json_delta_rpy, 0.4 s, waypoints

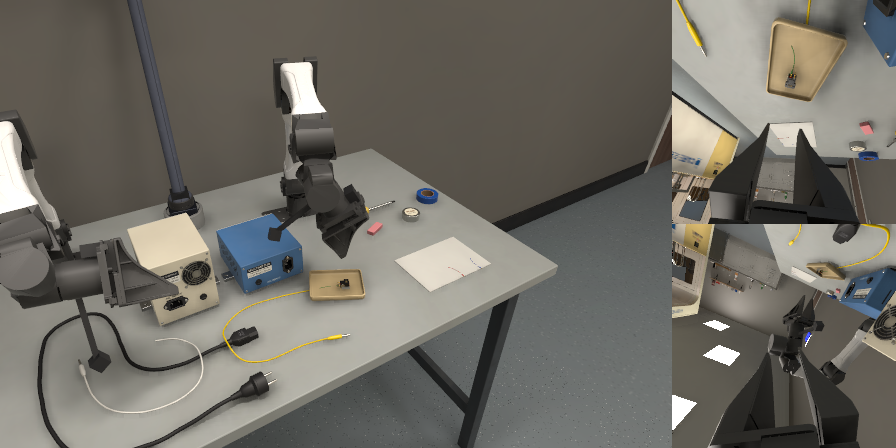R 498 -55 194, -5 99 -11, -81 -10 -57, 34. L 406 279 115, 16 48 -86, -95 31 -1, 34. Camera 1094 -17 680, -77 32 -56, 39 92 0

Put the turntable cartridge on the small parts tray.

{"done": true}
